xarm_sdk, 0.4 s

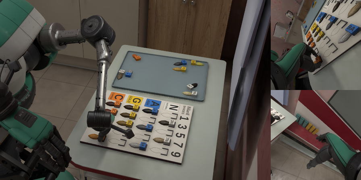R 420 -350 329, 0 0 -100, 100 0 0, 96, tips 15 -12 123, 21 106 124, 4 106 125, -13 107 122, -28 104 102. L 423 18 31, -28 5 -96, -3 -100 -4, 12, tips 16 -28 124, 17 -65 126, 7 -45 63, -10 -43 56, -22 -42 51. Base. Camera 752 -830 950, -19 76 -62, 97 26 2
right.set_servo_cartesian([419.6, -350.3, 328.8, -180.0, 0.0, 90.0])
right.set_gripper_position(850)
right.move_thumb(15.0, -12.0, 123.1)
right.move_index(21.1, 105.6, 124.2)
right.move_middle(3.9, 106.3, 125.3)
right.move_ring(-12.5, 106.7, 121.6)
right.move_little(-28.1, 104.4, 102.2)
left.set_servo_cartesian([423.4, 17.8, 31.3, -177.4, 16.5, -1.1])
left.set_gripper_position(110)
left.move_thumb(16.2, -27.5, 124.2)
left.move_index(16.6, -65.1, 125.8)
left.move_middle(6.6, -44.7, 62.7)
left.move_ring(-9.9, -42.9, 56.0)
left.move_little(-21.9, -41.7, 50.5)
base.move(0.0, 0.0, 0.0)

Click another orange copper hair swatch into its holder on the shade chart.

right.set_servo_cartesian([419.6, -350.1, 328.6, -180.0, 0.0, 90.0])
left.set_servo_cartesian([427.5, 26.7, 51.3, -177.4, 16.5, -1.1])
left.set_gripper_position(148)
left.move_thumb(16.2, -24.5, 124.1)
left.move_index(16.5, -68.7, 125.8)
left.move_middle(6.6, -43.7, 67.7)
left.move_ring(-9.9, -41.9, 58.0)
left.move_little(-21.9, -40.7, 51.5)
base.move(0.1, 0.0, 0.0)
